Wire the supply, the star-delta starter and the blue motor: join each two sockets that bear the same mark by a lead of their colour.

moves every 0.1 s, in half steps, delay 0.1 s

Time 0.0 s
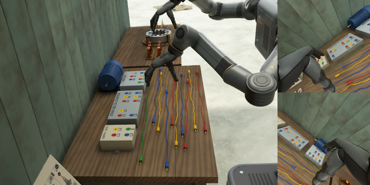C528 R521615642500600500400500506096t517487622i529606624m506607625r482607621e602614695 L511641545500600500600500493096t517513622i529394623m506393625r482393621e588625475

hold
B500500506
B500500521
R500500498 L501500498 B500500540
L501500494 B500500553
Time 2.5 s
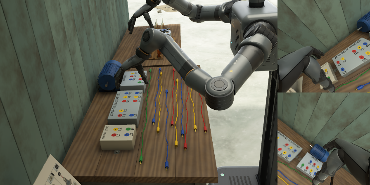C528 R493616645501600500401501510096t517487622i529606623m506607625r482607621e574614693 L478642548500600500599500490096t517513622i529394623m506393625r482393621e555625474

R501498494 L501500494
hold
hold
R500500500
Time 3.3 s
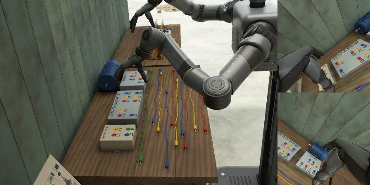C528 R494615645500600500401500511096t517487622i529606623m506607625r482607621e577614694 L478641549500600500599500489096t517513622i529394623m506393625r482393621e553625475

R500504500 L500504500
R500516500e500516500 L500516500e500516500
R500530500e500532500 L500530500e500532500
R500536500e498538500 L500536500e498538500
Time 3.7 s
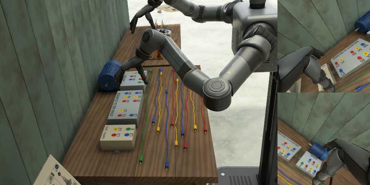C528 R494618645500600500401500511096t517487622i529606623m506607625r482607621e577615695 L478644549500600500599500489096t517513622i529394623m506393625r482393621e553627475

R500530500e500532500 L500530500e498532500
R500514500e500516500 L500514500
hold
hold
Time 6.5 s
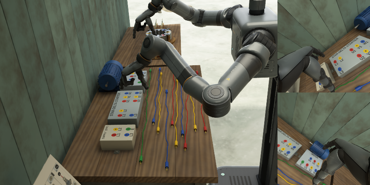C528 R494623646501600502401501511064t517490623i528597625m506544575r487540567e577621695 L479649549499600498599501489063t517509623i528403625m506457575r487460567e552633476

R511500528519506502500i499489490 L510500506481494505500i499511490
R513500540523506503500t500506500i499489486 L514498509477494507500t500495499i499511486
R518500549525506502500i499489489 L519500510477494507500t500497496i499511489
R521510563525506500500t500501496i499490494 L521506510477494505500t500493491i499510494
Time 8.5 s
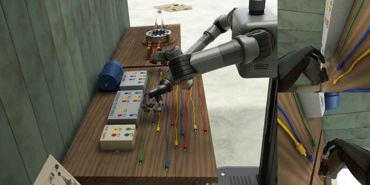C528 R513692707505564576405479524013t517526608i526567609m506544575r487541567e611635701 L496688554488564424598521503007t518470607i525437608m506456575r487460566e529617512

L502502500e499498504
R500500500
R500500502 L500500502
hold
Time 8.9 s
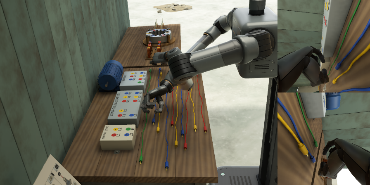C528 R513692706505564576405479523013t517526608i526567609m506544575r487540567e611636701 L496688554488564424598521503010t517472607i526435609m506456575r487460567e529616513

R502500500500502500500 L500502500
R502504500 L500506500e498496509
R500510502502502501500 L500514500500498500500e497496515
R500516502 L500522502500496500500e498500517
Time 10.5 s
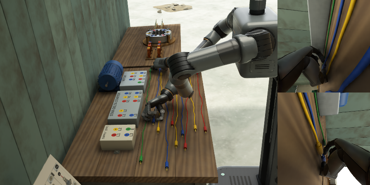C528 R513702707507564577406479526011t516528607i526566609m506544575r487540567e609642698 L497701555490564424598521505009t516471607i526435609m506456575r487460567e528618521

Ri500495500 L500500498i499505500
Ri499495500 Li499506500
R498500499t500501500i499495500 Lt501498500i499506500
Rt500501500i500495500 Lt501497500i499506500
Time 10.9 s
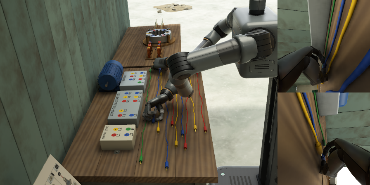C528 R514701707507564577406479526004t517532608i525559609m506544575r487540567e610641698 L497700555490564424598521505003t516468608i525441609m506456575r487460567e528618521

Rt500503500i500495500 Lt501497500i500501500
Rt500500499i500499499 Lt502498498i500504498m500500499
Rt501504497i500497497m500500498r500501498 Lt502494497i500507496m500500497r500500497
R500500500t501508496i499493495m500500497r500500497 L500502498t502490495i499511494
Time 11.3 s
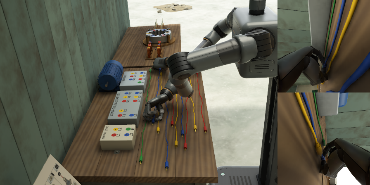C528 R513701707507564577406479526002t517532608i525557609m506544575r487540567e609642698 L496700555490564424598521505001t516467608i525443609m506456574r487460567e528618521

R500490500498500500500t502512495i499489494r500500497 L500494498504500499500t504482491i499517489m500500497r500500497
R500478500492500502500t501509496i499491495m500500497r500500497 L498482500508500500500t505476486i498522483m500500497r500500497
R498460499480500503500t502510496i499489494m500500497r500500497 L495460505520500499500t505477487i499521484m500500497r500500497
R495440495468500503500m500500497r500500497 L492440510532500497500t504481490i498518487m500500497r500500497
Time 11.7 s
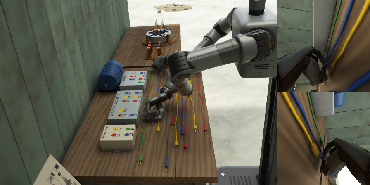C528 R513699707506568573406479527000t517533607i525556609m506544571r487540563e610640699 L496698555490568427598520506000t516467608i525444610m506456570r487460562e528616519

R489422486460500505500t503512495i499488493m500500497r500500497e516436525 L484424520540500497500t504486493i499515491m500500497r500500497e506442439
R480412478454500507500m500500497r500500497 L477416532544500496500t505485492i499516489m500500497e509440442
R475414471454498505500t503515493i499486491m500500497e504462509 L469418544546500495500i499515490m500500497r500499497e512454454
R469422464454498505500t503512495i499488493m500500497r500501498e498458509 L462424556546500495500t504488494i499512492m500500497e511468467
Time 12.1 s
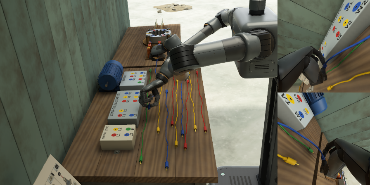C528 R510682702503587549407485532000t516533607i525556609m506544568r487540559e614627704 L492682562493587452598514511000t515466608i525444610m506456567r487460559e529605507

R461440458454500505500t503511495i499489493m500500497r500501498e485468506 L454440568546500495500m500500497r500499498e508484482
R457456455454500507500t503512495i499487492 L450460575546500495500t504487494i499513491m500499498r500499499e500498502
R455478449454500507500t503511496i499489493m500501498r500501499 L444478579546500495500r500499499
R455492449454500505500 L445492581547500497500t505484492i499515489
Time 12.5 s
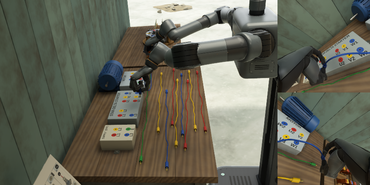C528 R501670691498599516407493536000t516533607i525556609m506544564r487541557e612623705 L482671579496599485599506514000t515466608i525444610m506455563r487458557e531601503

R456498451454500505500t503512495i499488492r500502499 L447500580547500497500t505482490i499517487
R456500453454500507500 L448502578547500497500t506480489i499519485
R461502458454500507500t503511495 L454504568547500497500t506478487i498521483e497530513
R467504465454498507500 L462508558547500497500t507476485i498523481
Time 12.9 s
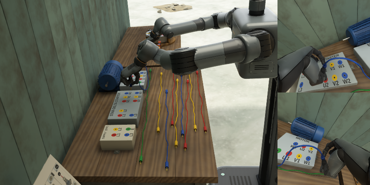C528 R491670679494598481407502537001t516534608i525556609m506545563r486543556e605630703 L471670597500598520599497515000t515466608i525444610m506455563r486458556e530607506

R475510473454498507500 L470512546547500497500
R481514480456500506500 L477520534546500495500
R487524487458500506500 L482526521542500496500
R490528494464500504500 L490530511536500498500
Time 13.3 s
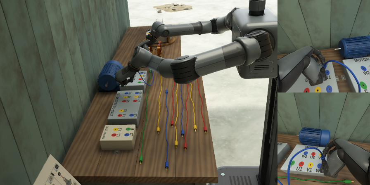C528 R485672673491586449406510534001t516534608i525556609m506545563r486543556e603637700 L465672608503586552599489512000t514466608i525444610m506455563r486458556e530615506

R496526499478500503500e504516491 L497528503524500498500
R500522500490500502500t503512494i499487491e503506495 L500522500512500499500
R502516500t503510495i499488492 L502516500t507480488i499520484r500499500
R502510500 L502512500t506484492i499517488m500499498r500499499
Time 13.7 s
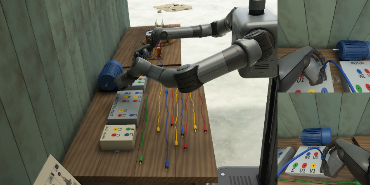C528 R484678672489577437406513532001t516534607i525556609m506545563r486543556e603641698 L464677609504577564598486510000t514466608i525444610m506455563r486458556e533623504

Lt505488494i499513491
Lt505489494m500500499
Lm500501501
hold
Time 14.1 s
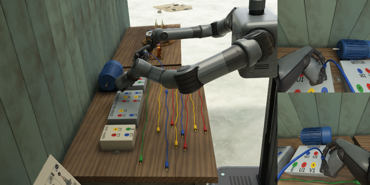C528 R484678672489577437406513532001t516533607i525556609m506545563r486543556e604641698 L464678609504577564598486510001t515466608i525444610m506454562r486457555e533624504

hold
R500500500
hold
hold
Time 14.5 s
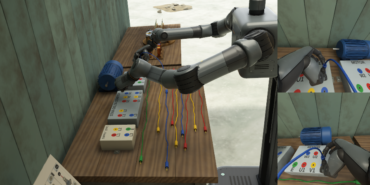C528 R484678672489577437406513532001t516533607i525556609m506545563r486543556e604641698 L464678609504577564598486510000t515467608i525444610m506455563r486457555e533624504

hold
hold
hold
hold
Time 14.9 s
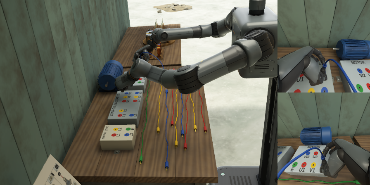C528 R484678672489577437406513532001t516533607i525556609m506545563r486543556e604641698 L464678609504577564598486510000t515467608i525444610m506455563r486457555e533624504

hold
hold
R501506498498500499500 L500508500504500499500
R501514496 L500516500509500496500
R501518496 L502516500509500496500
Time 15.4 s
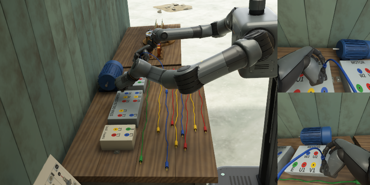C528 R484679672489577437406513532001t516533607i525556609m506545563r486543556e604642697 L464678610505576565598485510000t515467608i525444610m506455563r486457555e533625504

R501516496498500500500 L500512500505500497500
R501512496 L500508500
R500508498 L502508500
R500508498 L502508500
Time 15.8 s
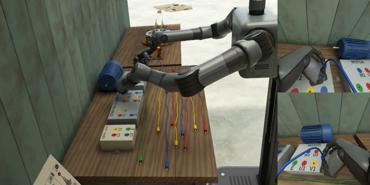C528 R485682670489576435406514532001t516533607i525556609m506545563r486543556e604643697 L464681610507573568598482509000t515467608i525444610m506455563r486457555e534627503

R500508498 L500508500
R500508500
R500508500
R502504500
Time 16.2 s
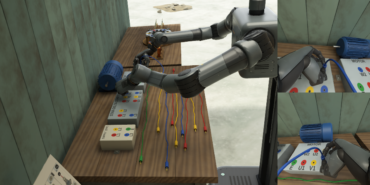C528 R484684670489576436406514532001t516533607i525556609m506545563r486543556e603644696 L464683610507573568598482509000t515467608i525444610m506455563r486457555e534628504

L500500498
hold
hold
hold
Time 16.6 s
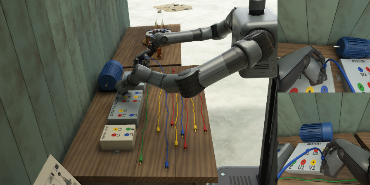C528 R484685670489576436406514532001t516533607i525556609m506545563r486543556e604644696 L464683610507573568598482509000t515467608i525444610m506455563r486457555e534628504

hold
hold
Rt504510496i499488491
L501500498
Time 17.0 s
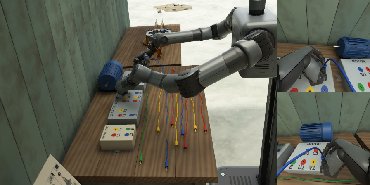C528 R484685670489576436406514532001t516533607i525556609m506545563r486543556e604644696 L464683610507573568598482509000t515467608i525444610m506455563r486457555e534628504

hold
hold
hold
hold
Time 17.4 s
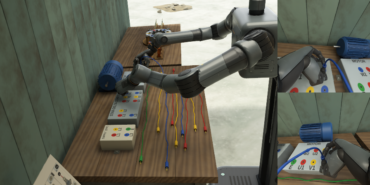C528 R484685670489576436406514532001t517533608i525556609m506545563r486543556e604644696 L464683609507573568598482509000t515467608i525444610m506455563r486457555e534628503

L500502500
R500502498 L500506500
R500506498 L502510500
R500506498 L502512500t504486494i499515490m500500501r500500501
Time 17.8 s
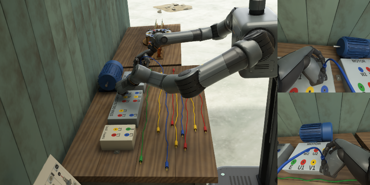C528 R484685670489576436406514532001t517533608i525556609m506545563r486543556e603644696 L464683610506573568598483509001t515467607i525445610m506455563r486457555e534629504

R502506500 L500514500t505483492i499516488
R502508500t503513494i499486490 L500516500t505481490i499518486
Rt504516493i499484489 Lt505478488i498520484
R500506500t504518491i499482486 Lt506476487i499522483
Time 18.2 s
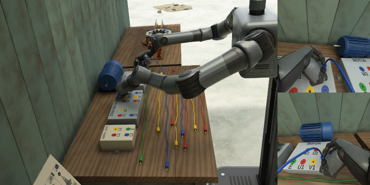C528 R484686670489576436406514532001t517533608i525556609m506545563r486543556e603645696 L464685610506573568598483509001t515467608i525445609m506455564r486457556e534630504

Rt505520490i499480485 Lt506475486i498523482
Rt505522488i498478483
Rt505523487i498478482
Rt504516492i499484489 L502508500e498498500
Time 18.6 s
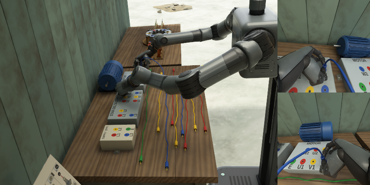C528 R484686670489576436406514532001t517533608i525556609m506545563r486543556e603645696 L464684610506573568598483509000t515467608i525445610m506455564r486457556e534630504

R500500500t501504499i500496498 L502514500e499500502
R502496500t500499500i500501500 L500520500
R501484498t500498500i500502500 L502526500
R501472498t500497500 L502528500500500498500
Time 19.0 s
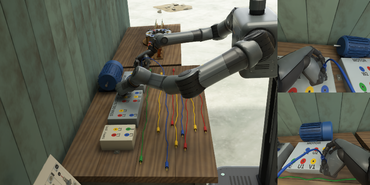C528 R485686670489576436406514532002t516533608i525558610m506545563r486543556e604645696 L464685610506572569598483509000t515467608i525445610m506455564r486457556e534629504

R500466500502500500500t501497500i500502499 L501526498
R500470500
R498484499t501500500i500502500m500500501 L501520496
Rt500501500i500502500m500499505r500499504
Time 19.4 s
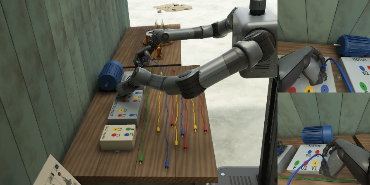C528 R486679670489576436406514532006t517530608i525560609m506545563r486543556e604642697 L464686610506572569598483509000t514466608i525445610m506455564r486457556e534630505

Rm500498507r500497506
Rt500501500m500499508r500499506
R498500499m500500506r500499505
Rm500501504r500499505
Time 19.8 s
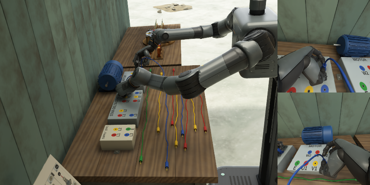C528 R486679670489576436406514532005t517531608i525561609m506543571r487541562e604642697 L464686610506572569598483509000t514466607i525445610m506455564r486457556e534630505

hold
Rm500500502
Rm500500501
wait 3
R498502500
hold
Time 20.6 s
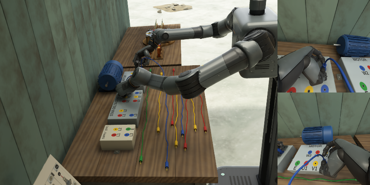C528 R486679670489576436406514532005t517531608i525561609m506544575r487540566e604642697 L464686610506573569598483509000t514466607i525445610m506455564r486457556e534630505

hold
R498502500t500503500i500498500 L501510498t506481490i499518486
R496504501t500505500i500495500 L501500498t502493497i499507496
L501492498498498500500t500501500i500499500
R500502498t500504500i500495500 L504482499495500503500t500502500
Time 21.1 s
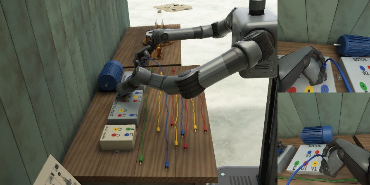C528 R485679670490576436406514532000t517534608i525558609m506544575r487540566e604642697 L464686610507573568598483509000t514466607i525445610m506455564r486457556e534630505

R502504500t500503500i500495500 L504474499493500506500t500503500i500498500
R502510500t500503500i500495500 L504474501493500506500t500503500i500498499
R502518500t500503500i500495500 L504486501t500503500i500496499
R502526500t501505497i500494496 Lt500501500
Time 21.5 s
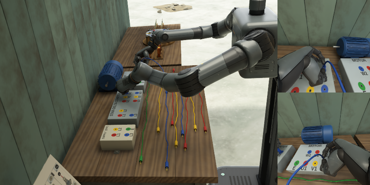C528 R485680670489576436406514532000t517537608i525554610m506544575r487540566e604643697 L465681610504576564599487510004t514469607i525442610m506455564r486457556e534628504

R500532500t503516490i499484488m500500497r500500498 Lt501500500i500497500m500500501r500501501
R502536500t505525483i498476479r500500497 Lt502499500i500498500m500501505r500501504
R502528500t506528482i498474477m500500497 Lt503499500m500500506r500501505
Rt506527483m500500497r500500497 Li500500499m500500506r500501505
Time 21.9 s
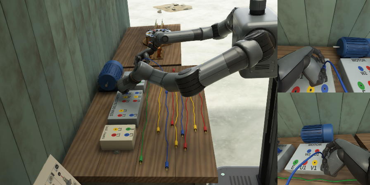C528 R485683669488576436406513532000t517539605i525554609m506544572r487540564e604644696 L465681609503576564599487510006t515470607i525438610m506456566r487458559e534627504

Rm500500497r500500497 Lm500500506r500501505
Rm500500497 Lm500501505r500501505
Rm500500497r500500497 Lr500501504
hold
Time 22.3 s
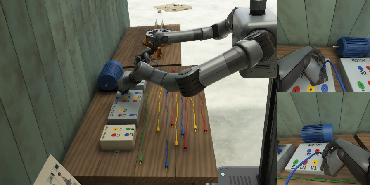C528 R485683669489576436406513532000t517539605i525554609m506544569r487540561e604644696 L465681609503576565599487510005t517469607i525438609m506456574r487459565e534627504

Rm500500497r500501497 L495504505m500500501
L492506508
Rm500500497
Rm500501498r500501499
L497504503
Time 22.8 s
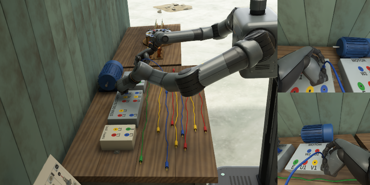C528 R485683669489576436406513532000t517539605i525554609m506544565r487541558e604644696 L464681610504576565599487510005t517469607i525438609m506456575r487459567e533628505

hold
Lt501499500i500501500
R501528504 Lt501495500i500505500
R501532504 L497504503
R501534504 Lt500496500i500505500
L495506503t500497500i500500499
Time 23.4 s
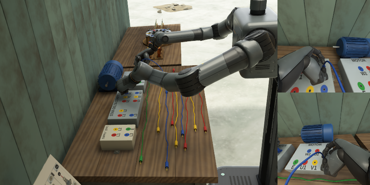C528 R485683669488576436406512532000t517539605i525553609m506545564r487542557e604644696 L465681610503576565599487510000t518466607i525442609m506456575r487460567e533628505

L494516501t501494496i500508495m500500499r500500499
L496530501t503483490i499517488m500500497r500500497e501508504
L497536503t505475483i498525481
L495536503t505474483i498525480m500500497r500500497
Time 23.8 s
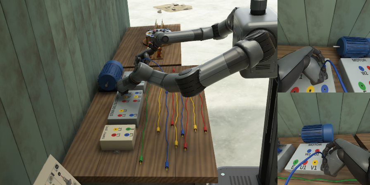C528 R485683669488576436406512532000t517539605i525554609m506545564r487542557e604644696 L465683610503576565599487510000t518465607i525442609m506456574r487459565e534628505

L497530507t505473482i498526481m500500497r500500497
L498522509t506473481i498525481m500500497
Li498524482m500500497r500500497
hold
